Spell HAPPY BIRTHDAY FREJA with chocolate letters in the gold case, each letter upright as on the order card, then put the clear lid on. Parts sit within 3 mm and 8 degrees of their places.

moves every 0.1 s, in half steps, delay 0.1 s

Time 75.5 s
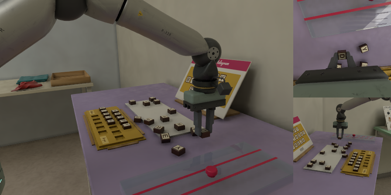C515 R535566395500600500410500456027e454471371

R432490533500418500500e460458499
R432492533500416500500
R433496536500416502500
R432494533500416502500
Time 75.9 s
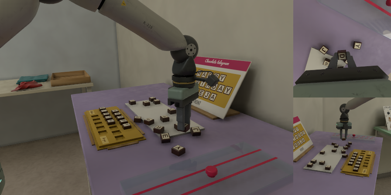C515 R520564403500600500454500411027e446463370

R432496533500416500500
R434496534500414500500
R434498534500414500500
R434500534500416500500
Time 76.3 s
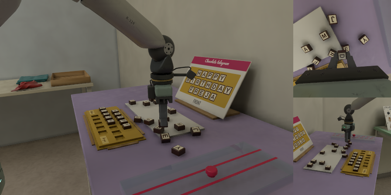C515 R506563410500600500518500402027e440456367

R432502533498416502500
R433502536498416502500
R434502534500416500500
R434504534500416500500
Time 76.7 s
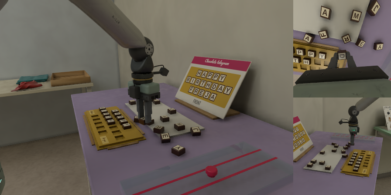C515 R491564418500600499574499433027e437453366

R434506534500416502500
R432506533500416502500
R432506533500416500500
R436508534500420500500
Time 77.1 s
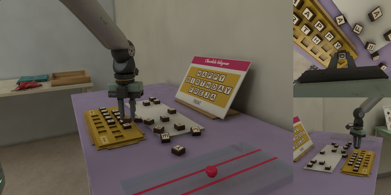C515 R476565425500600500600500491027e434452366

R449514528500434502500
R463516518500454502500
R480510509502476500500
R493502503
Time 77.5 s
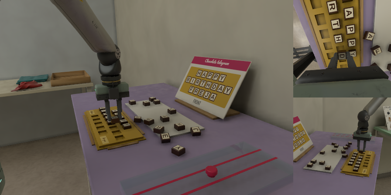C515 R465568430500600499594500535027e435453367

R500500500500500500500
hold
R500502500
R500514500500500500500
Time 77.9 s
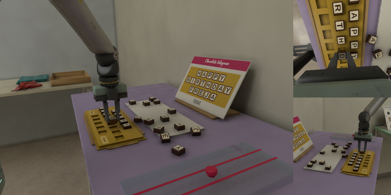C515 R465568431500600500593500536027e435453367

R500530500
R500532500
R500524500
R500514500
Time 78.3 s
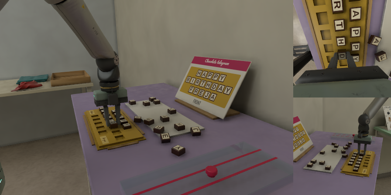C515 R465574431500600500593500536027e437455370

hold
hold
R500500500500498500510
R500500500500498500509
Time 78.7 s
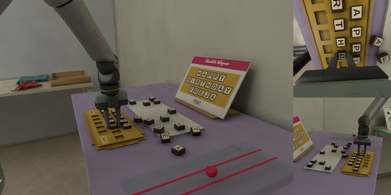C515 R465575431500600500593500537037e437455370

hold
hold
R500496500
R500480500
R502464500500504500500
